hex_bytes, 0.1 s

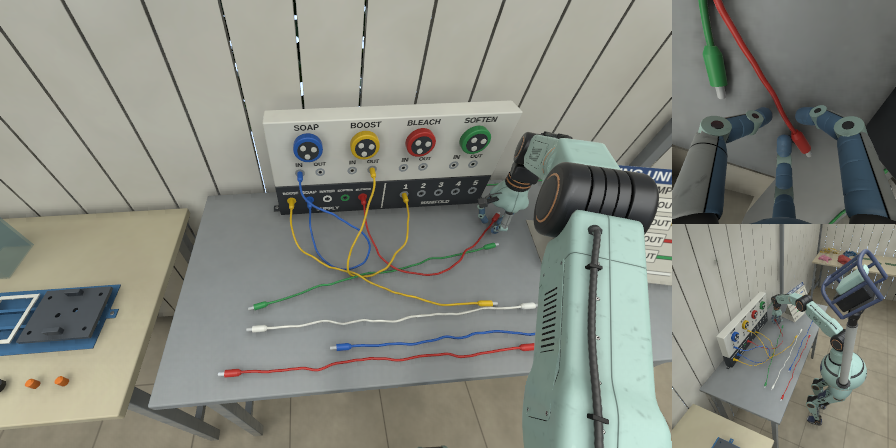R 460 659 581, 1 100 0, 17 0 99, 30, tips 0 -23 147, 20 11 146, -20 12 147. Base. Head -6 49. Camera 676, 0 75 66, 100 0 0

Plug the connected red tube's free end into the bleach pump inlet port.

800800800800800800DB3800800800800800800800800800800800800800800
